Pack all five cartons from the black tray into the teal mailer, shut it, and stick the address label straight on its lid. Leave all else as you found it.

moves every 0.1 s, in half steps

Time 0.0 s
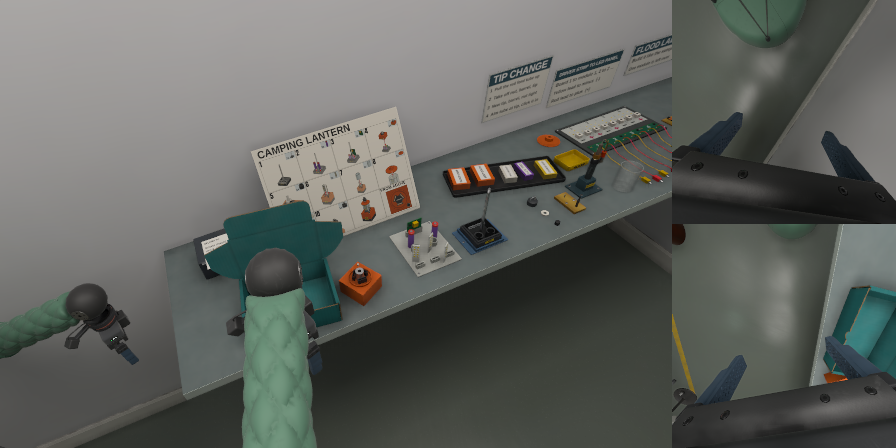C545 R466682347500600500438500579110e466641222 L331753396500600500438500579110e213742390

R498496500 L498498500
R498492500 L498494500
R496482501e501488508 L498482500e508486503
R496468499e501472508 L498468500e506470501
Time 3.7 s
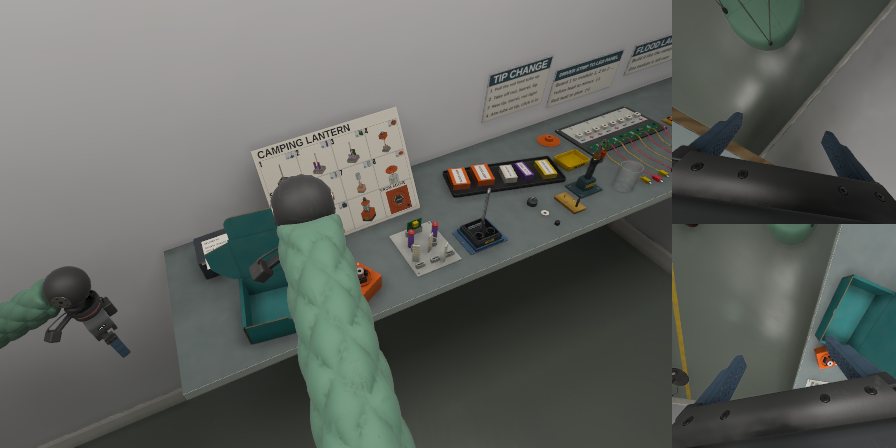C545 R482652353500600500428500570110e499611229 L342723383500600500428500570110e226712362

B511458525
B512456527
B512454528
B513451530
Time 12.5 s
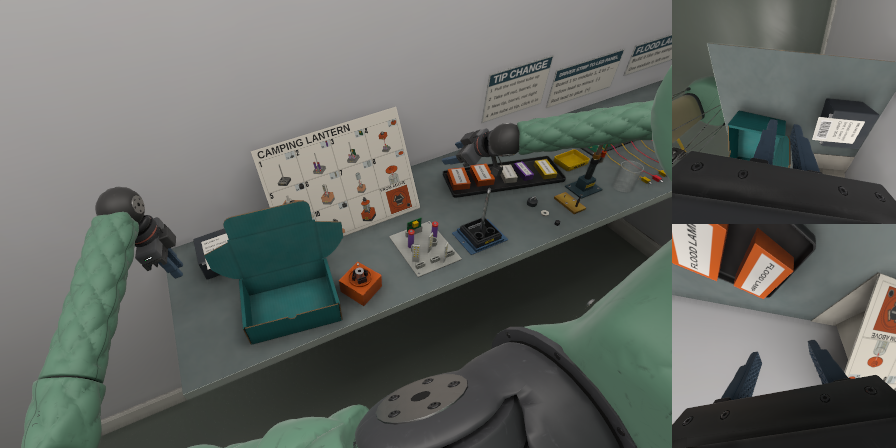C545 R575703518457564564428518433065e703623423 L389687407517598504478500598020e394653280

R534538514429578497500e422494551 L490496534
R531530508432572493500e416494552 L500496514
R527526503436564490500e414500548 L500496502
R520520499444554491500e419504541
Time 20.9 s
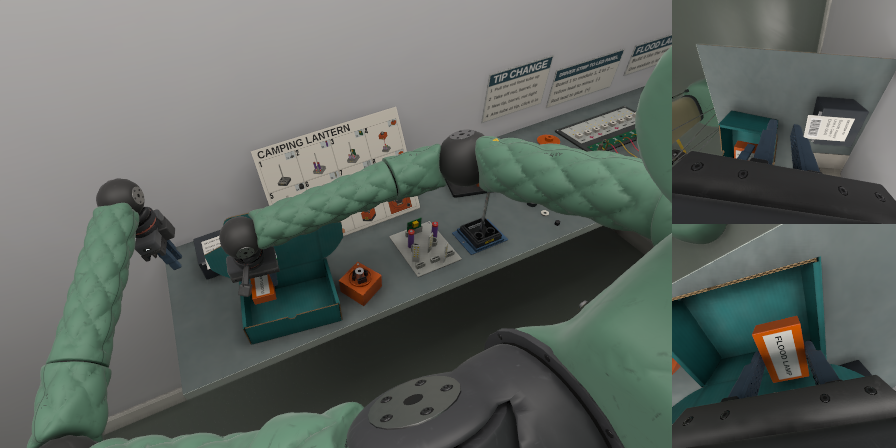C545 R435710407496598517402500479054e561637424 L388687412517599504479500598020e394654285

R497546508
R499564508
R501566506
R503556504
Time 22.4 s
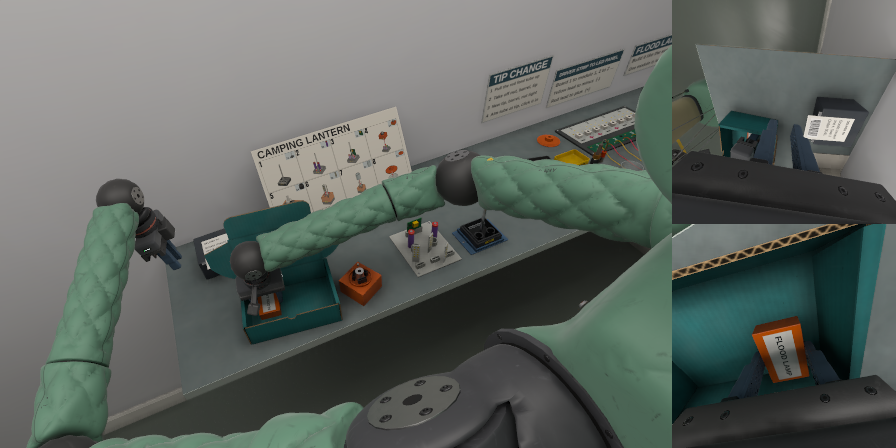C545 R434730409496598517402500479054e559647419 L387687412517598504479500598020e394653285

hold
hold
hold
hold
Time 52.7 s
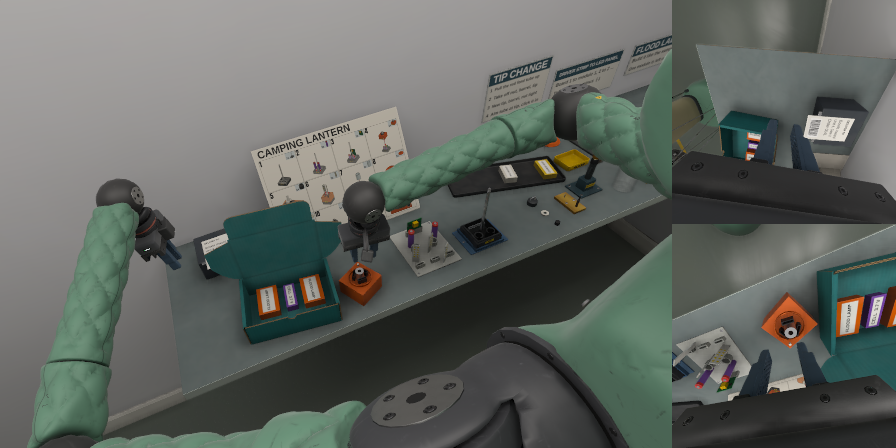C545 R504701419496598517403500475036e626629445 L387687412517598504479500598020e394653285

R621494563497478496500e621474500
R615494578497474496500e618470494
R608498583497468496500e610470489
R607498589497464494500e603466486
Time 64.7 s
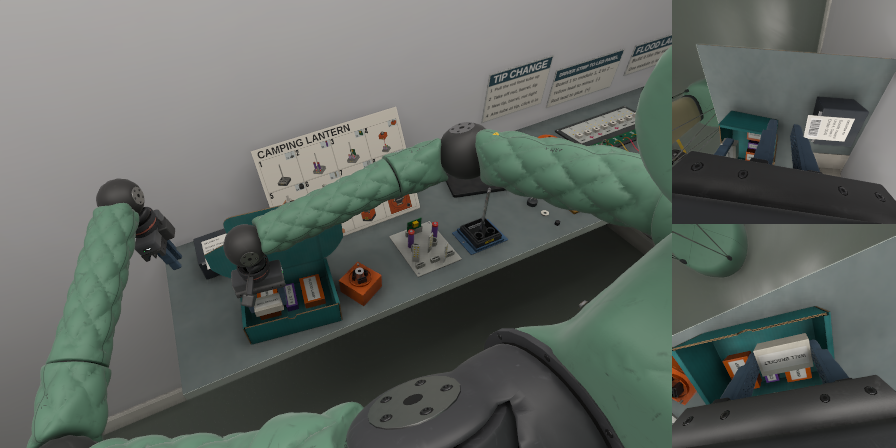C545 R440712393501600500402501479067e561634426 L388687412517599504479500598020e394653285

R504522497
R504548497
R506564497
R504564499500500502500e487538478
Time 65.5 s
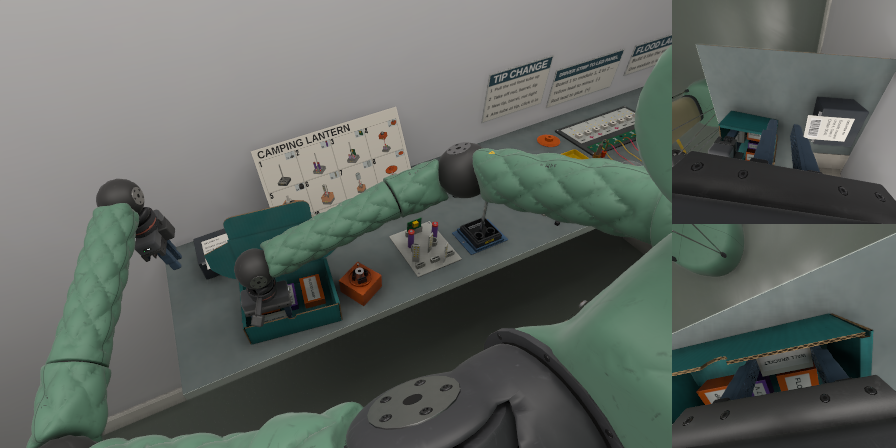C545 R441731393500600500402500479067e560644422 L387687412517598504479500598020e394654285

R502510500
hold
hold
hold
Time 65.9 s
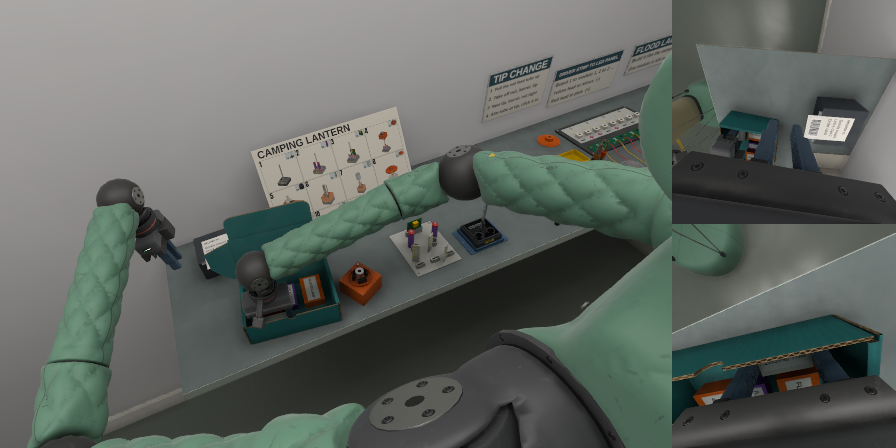C545 R441732393500600500402500479067e560645421 L388687412517599504479500598020e394654285

R502496500
hold
hold
hold
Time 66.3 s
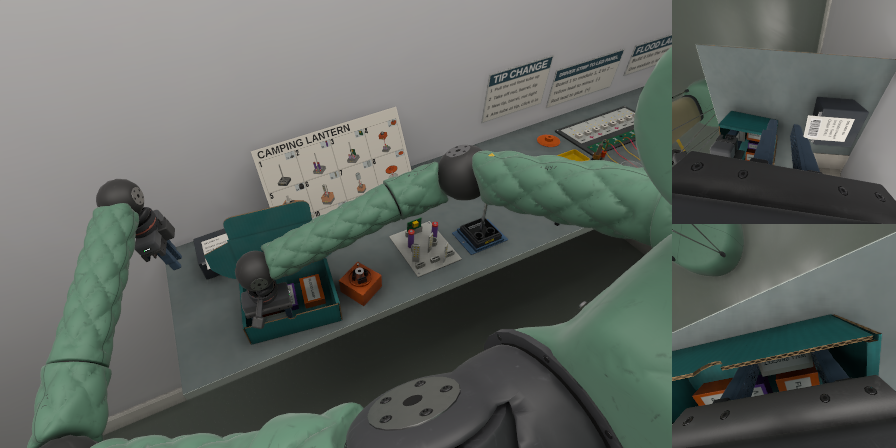C545 R440732393500600500402500479067e560645421 L387687412517598504479500598020e394654285

R504498497500500500507
hold
R504496497
R502478500
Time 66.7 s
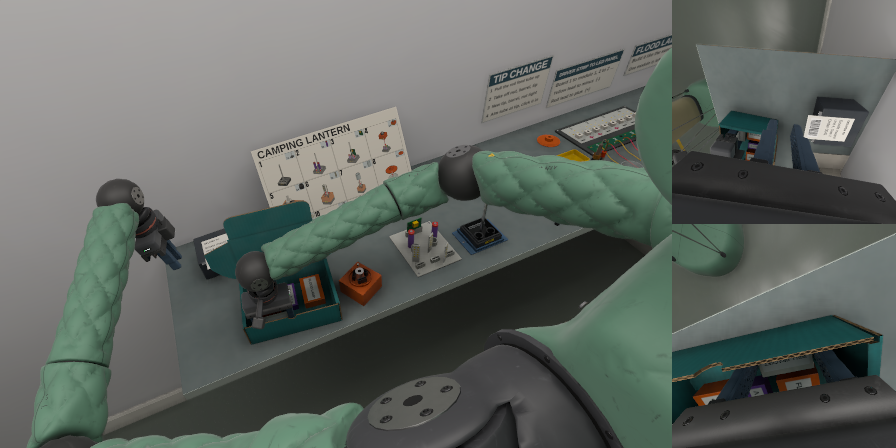C545 R441732393500600500402500479074e560645421 L387687412517598504479500598020e394654285

R502454500
R502420500e495464511
R506392499e496450517
R531390508e520450530
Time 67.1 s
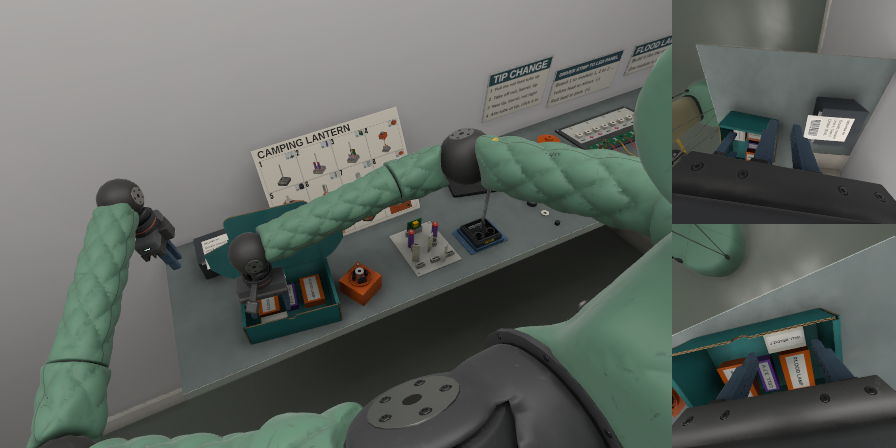C545 R441715393500600500402500479074e561637425 L387687412517598504479500598020e394653285

R567408519e552462542
R601440533e581474550
R622468538e597488548
R633486543e611494546
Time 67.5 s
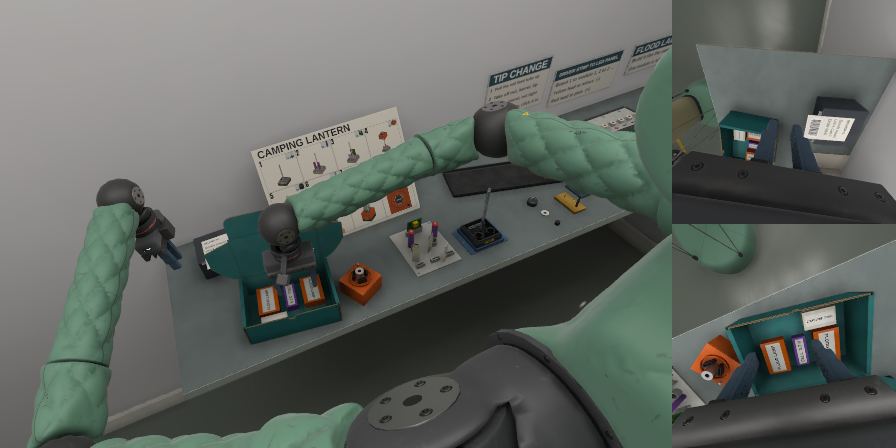C545 R462704400500600500402500479074e579630436 L388687412517599504479500598020e394654285

R629492541e612498538
R629492541e615494533
R628490539e617494527
R629490543500498500500e620490522
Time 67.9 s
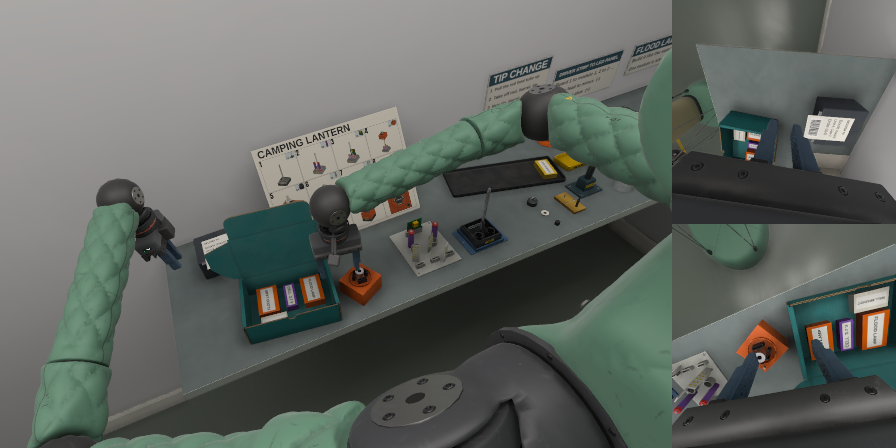C545 R488702409500600500402500478074e605627444 L387687412517598504479500598020e394654285

R630492549500496500500e621488516
R625494558500490498500e616482511
R618494567500486498500e614480505
R612496580500480498500e607480500
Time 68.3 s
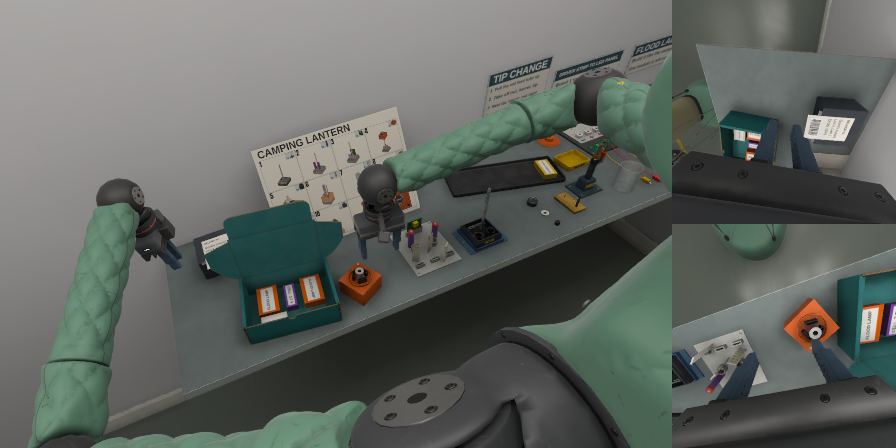C545 R513701422500600501404500471074e632623447 L388687412517598504479500598020e394653285

R600496586498474500500e598480495
R595496592500470500500e592480492
R594496599500470500500e583480489
R593498595500470498500e575480488
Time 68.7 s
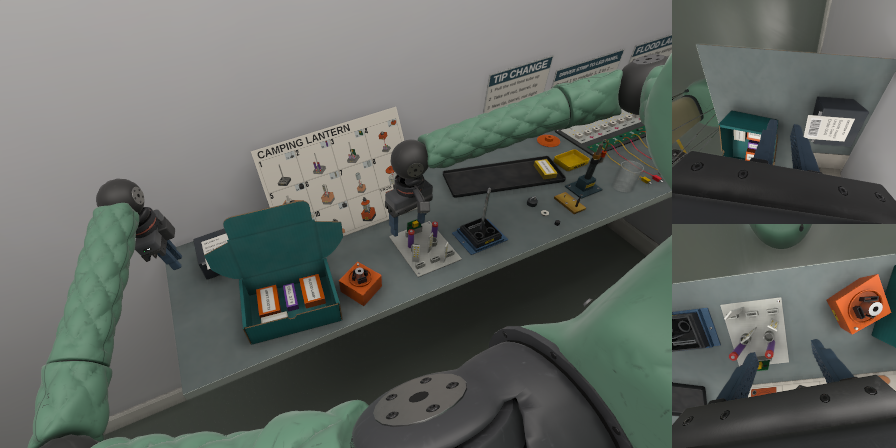C545 R533701442500600500413500451074e654618445 L387687412517598504479500598020e394653285

R597498594500470498500e575478486
R598498588500468500500
R600496588502468500500
R605498589502468500500e564486479
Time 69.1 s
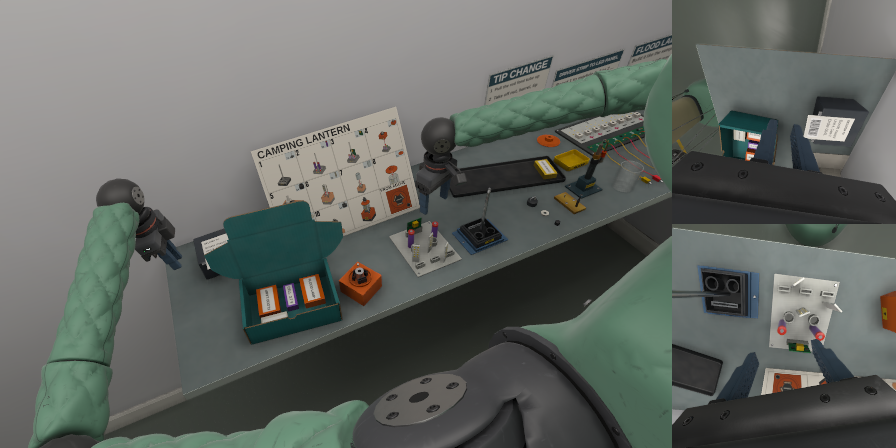C545 R554701461500600500426500432074e673613441 L388687412517598504479500598020e394654285

R604498583500468500500e560488478
R608498581500468500500e557490476
R609498576500468500500e551490477
R611498578502468500500e547490478
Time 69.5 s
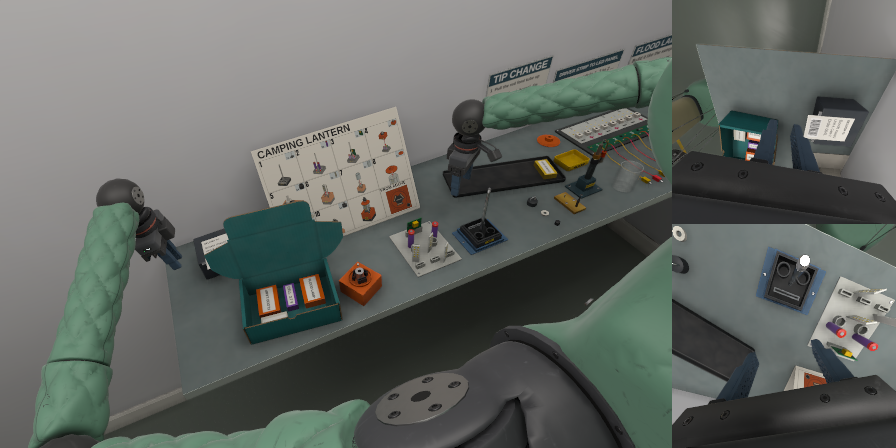C545 R576701478500600499444499417074e688610435 L388687412517598504479500598020e394653285

R609496576502470500500
R613496576500468500500
R614498572500468500500
R616498567502468500500e534494479
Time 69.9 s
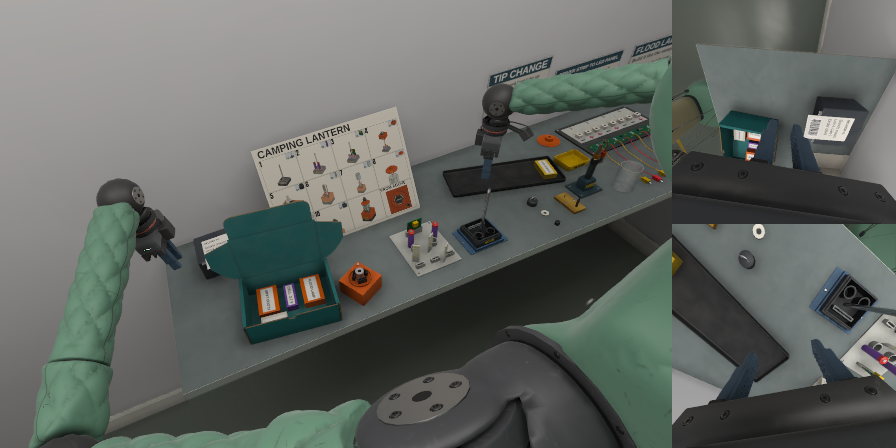C545 R599701494500600500464499407074e700608428 L388687412517599504479500598020e394654285

R620498565502468500500e532492480
R621496561500468500500e526498482
R622498554500468500500e528500480
R624498552502468500500e526500480
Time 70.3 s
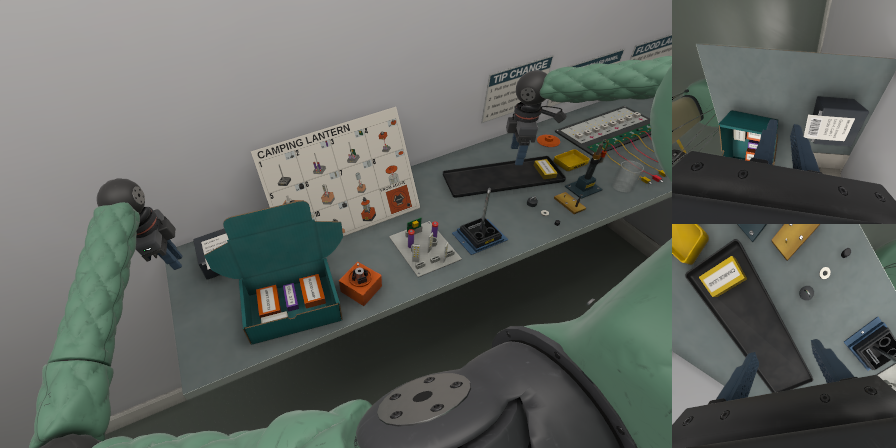C545 R624701507499600500487500401074e709606421 L388687412517599504479500598020e394654285

R619500549502470500500e518500485
R617514547500474498500
R609532548500478498500
R588546543502484498500
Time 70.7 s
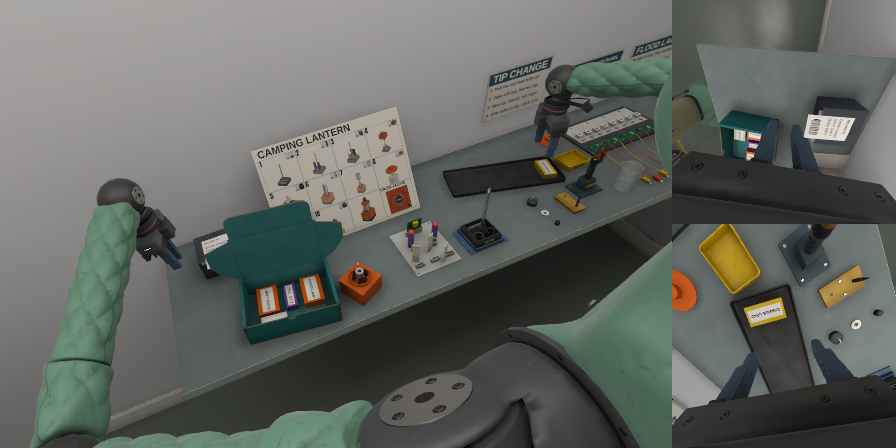C545 R648706518500600499505499400074e715607417 L388687412517599504479500598020e394654285

R563552536502492500500
R540544525
R526532517
R511514507
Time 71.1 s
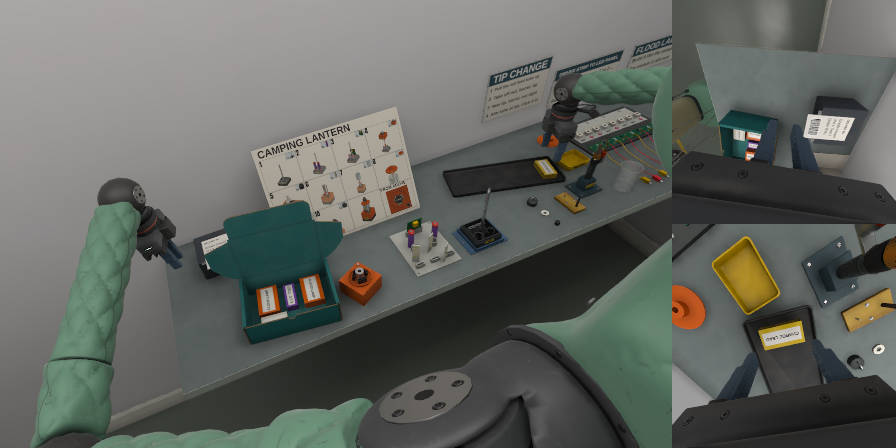C545 R657715523499600500507500400074e713611418 L388687412517599503479500598020e394654285

R504504499
hold
hold
hold
hold
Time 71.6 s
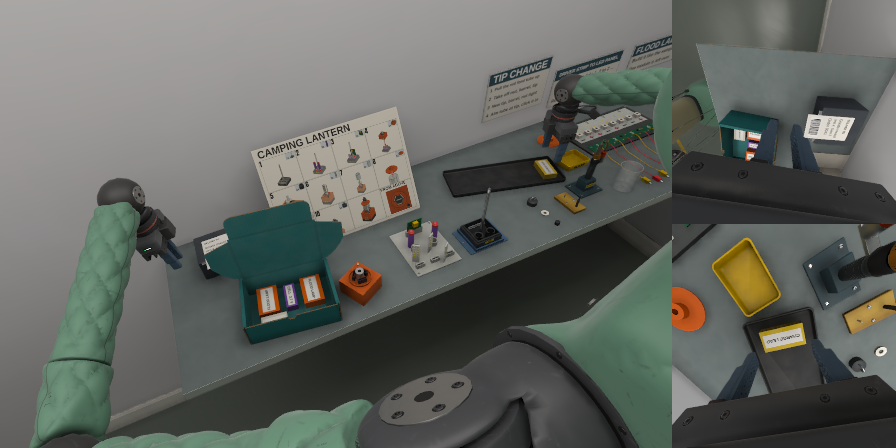C545 R657715523500600500507500400074e713612418 L388687412517599504479500598020e394654285

R497496496
R495496495
R496494497
hold
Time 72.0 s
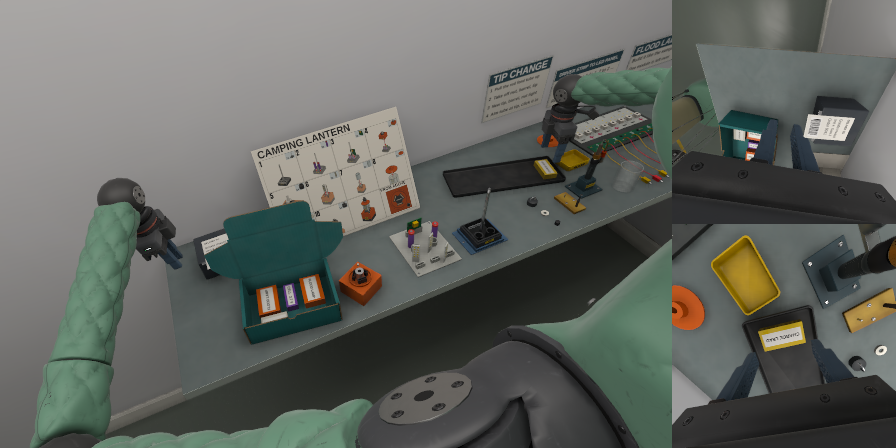C545 R656715523500600500507500400074e713612418 L388687412517599504479500598020e394654285

R497496496
hold
R500498498500498500515
R500508500e476506517
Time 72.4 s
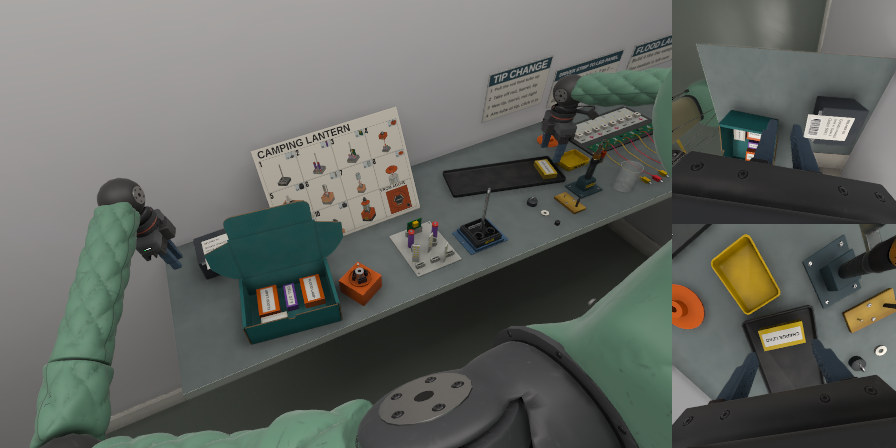C545 R656716523500600500507500400074e712612418 L388687412517599504479500598020e394654285

R500520498e474510518
R500528500e470516520
R502532498
R502530500
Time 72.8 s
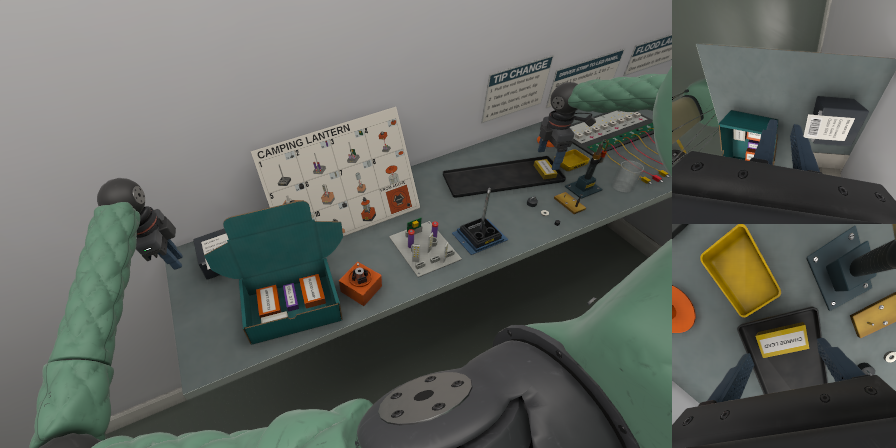C545 R656722523500600500508500400089e710613420 L388687412517599504479500598020e394653285

R504530499
R502530498
R499532496
R498526498
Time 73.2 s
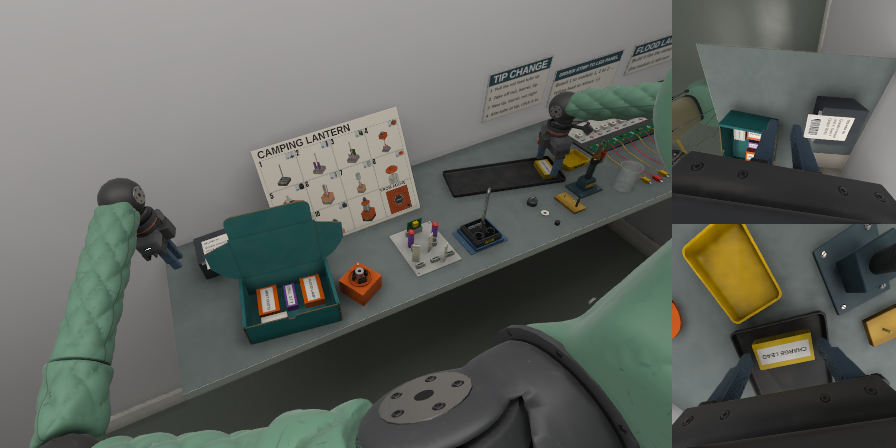C545 R657730524500600500508500400089e708617421 L388687412517599504479500598020e394653285

R500524498
R500512498
hold
hold
hold
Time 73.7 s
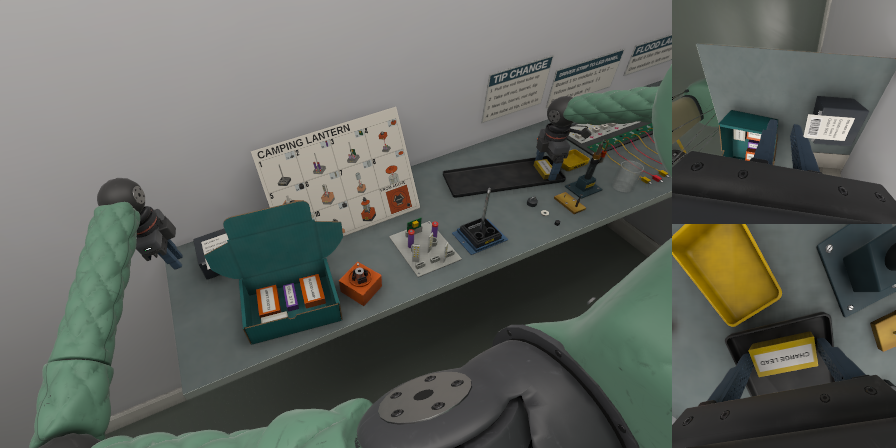C545 R657733524500600500508500400089e707618421 L388687412517599504479500598020e394653285

hold
hold
R501496496
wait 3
R500496498500500500497
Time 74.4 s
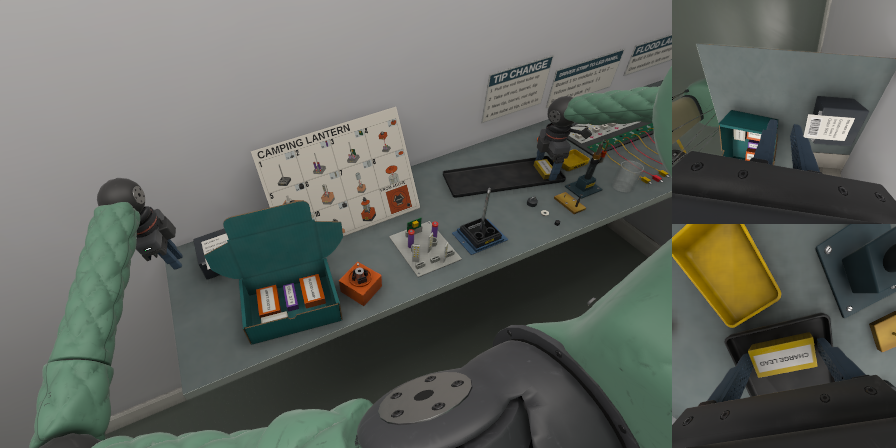C545 R657733523500600500508500400089e707618421 L388687412517599504479500598020e394653285

hold
hold
R500496498500500500497
hold
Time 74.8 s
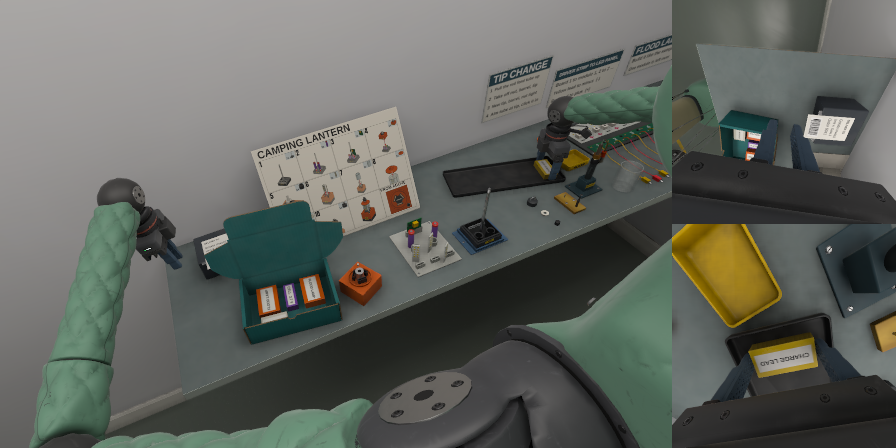C545 R657733524500600500508500400082e707618421 L388687412517599504479500598020e394653285

R499494496500500500497
hold
R500496498502500498497
hold
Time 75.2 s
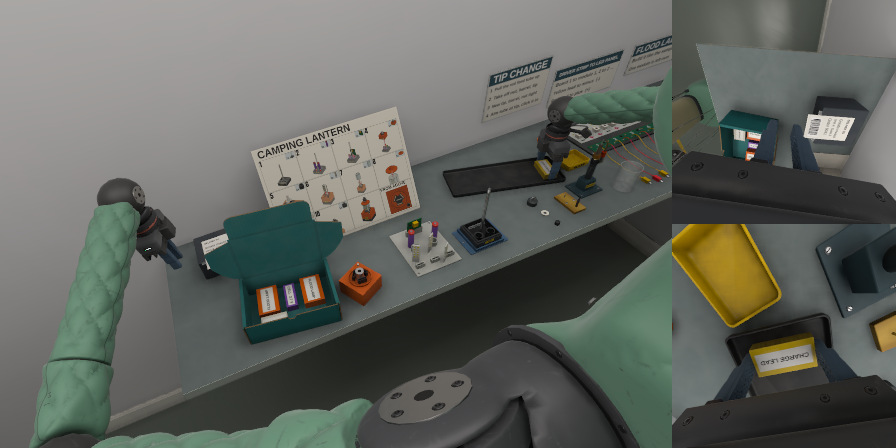C545 R657732524500600500508500400078e707618421 L388687412517599504479500598020e394653285

R500496498500500500497
hold
hold
R499484496500500500497
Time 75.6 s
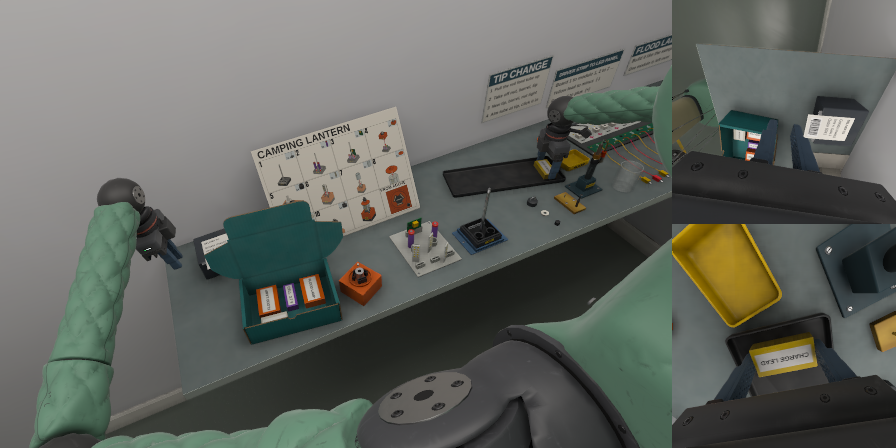C545 R657732524500600500508500400077e707618421 L388687412517599504479500598020e394653285

R497460494
R493426493e503474504
R489392491e512460496
R474374485500504500500e512458496
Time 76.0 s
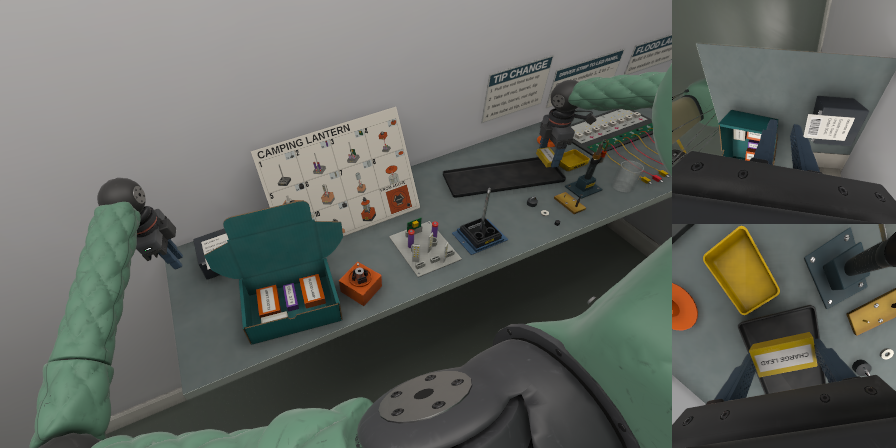C545 R655716523500600500507500400077e711612419 L388687412517599504479500598020e394653285

R452378474500510500500e506462501
R420406462500518500500e491472511
R397438453500524500500
R378468448500528500500
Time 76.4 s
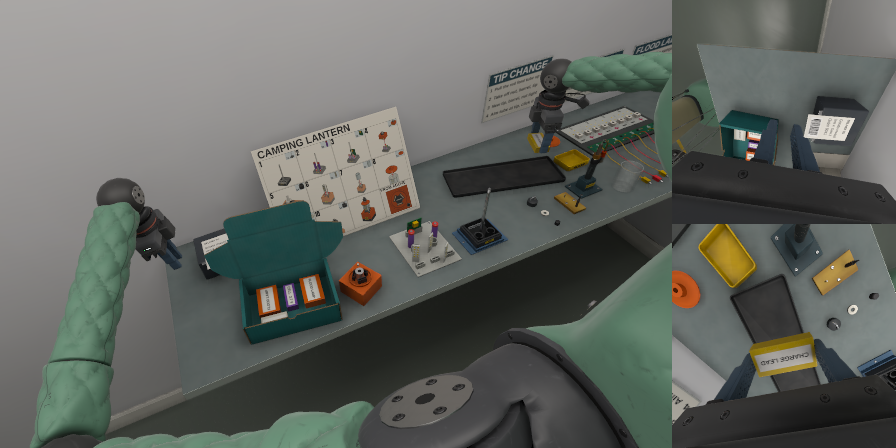C545 R638699515500600501494501400077e714605418 L388687412517599504479500598020e394654285

R376492444498530500500
R375496442498530500500e447510539
R377496438500530500500e445504540
R380496433500532500500e443504540
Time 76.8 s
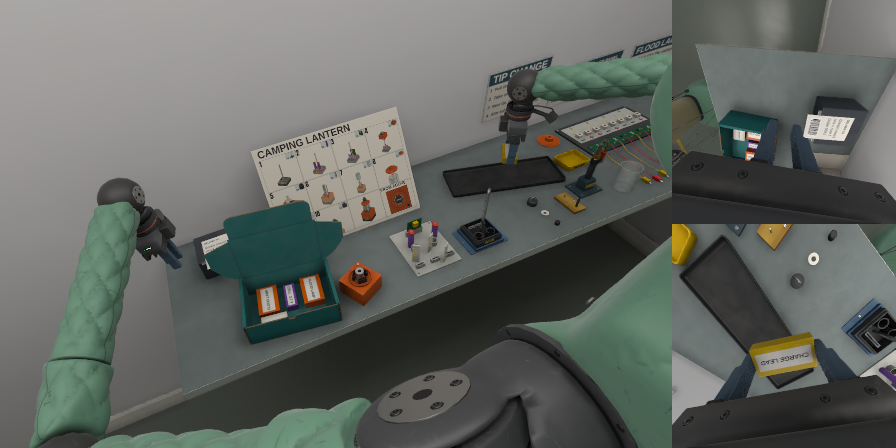C545 R612699503500600501472501404077e707605423 L388687412517599503479500598020e394653285

R381498427500532500500e439514540
R383498425500530500500e439516538
R387496424500530502500e435512539
R391498422498530502500e434514537
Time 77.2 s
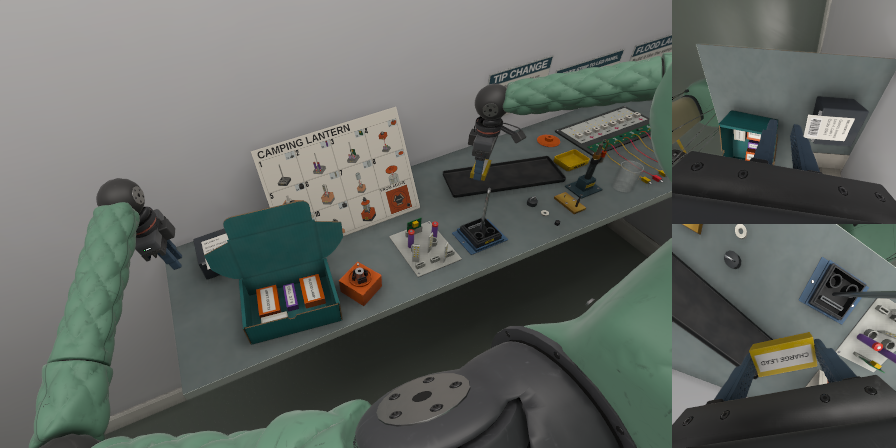C545 R590699490501600501453501412077e697607430 L388687412517599504479500598020e394654285

R390498420498530500500e430514537
R392498417500532500500e422518539
R390498416500532500500e420520537
R394498413500532500500e416520535
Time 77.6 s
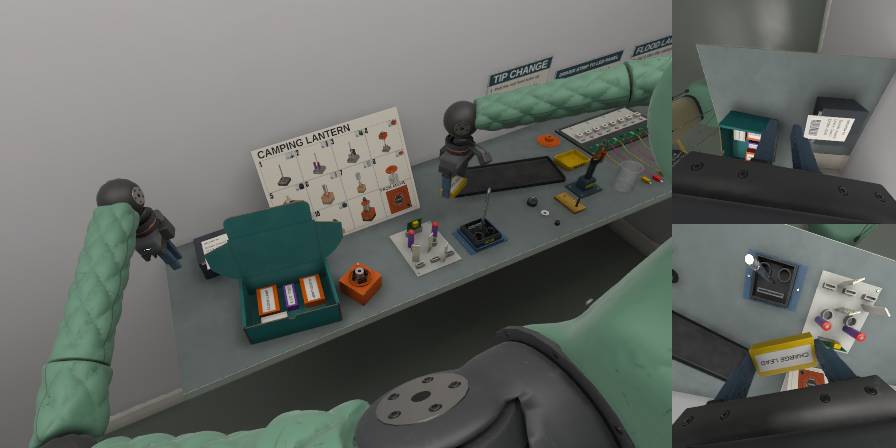C545 R564699471501600500433501426077e684609436 L387687412517599504479500598020e394654285

R396498413500530502500e412520534
R397498411500530502500e407520532
R403498410498530500500e407524528
R405496408500530500500e404526525
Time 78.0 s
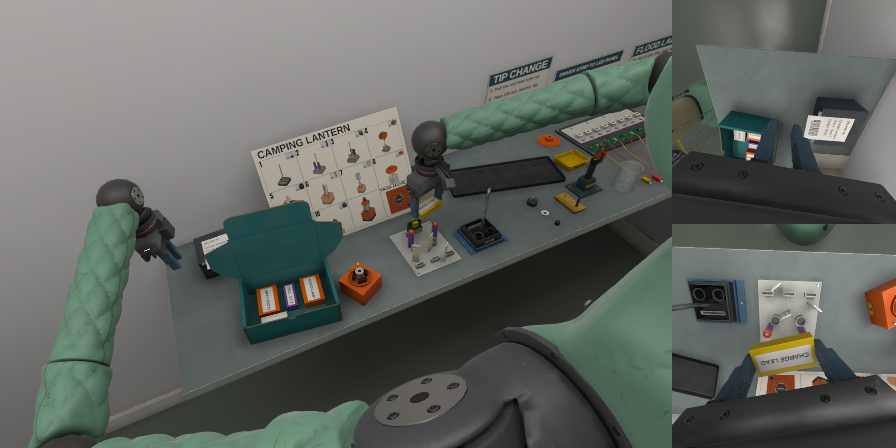C545 R542699452501600500418501443077e667612443 L387687412517598504479500598020e394654285

R407498405500530502500e404528521
R408498401500530502500e397530518
R410498397500532500500e395528516
R410498403500530500500e390530511
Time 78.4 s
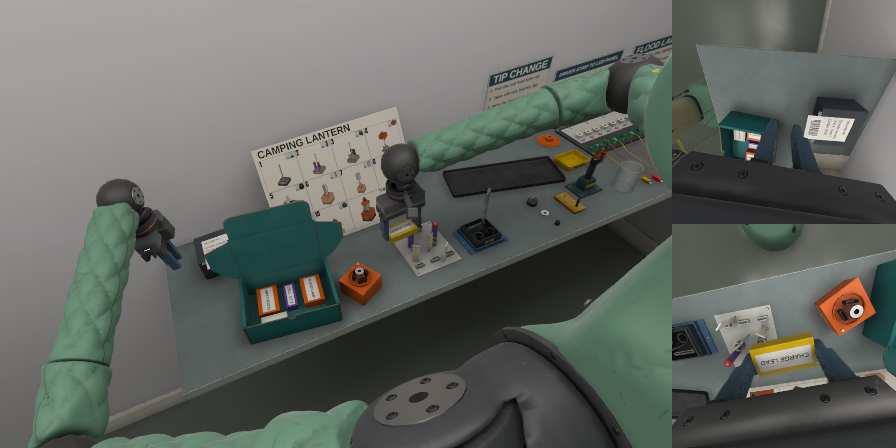C545 R523699432501600501407501463077e648617446 L387687412517599504479500598020e394654285

R403500404498526502500e382532506
R397502411498522502500e375532500
R392504419500518500500e368530495
R388506430500512500500e363532488
